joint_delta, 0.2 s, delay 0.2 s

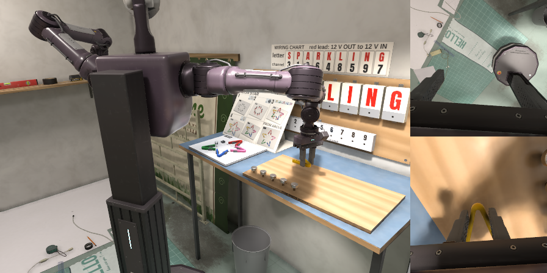R joints 87 98 -104 99 -74 -3 45, 323 -544 71, 0 0 -100, -72 70 0, 32. L joints 16 135 -18 115 -73 40 107, 327 463 331, 0 0 -100, 0 -100 0, 110. Torso joints 803. Base. Camera -777 -601 571, 86 40 -33, 40 -91 -5

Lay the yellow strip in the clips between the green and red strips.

R479390522560495481354492 L501500500501500500500500 B500500500
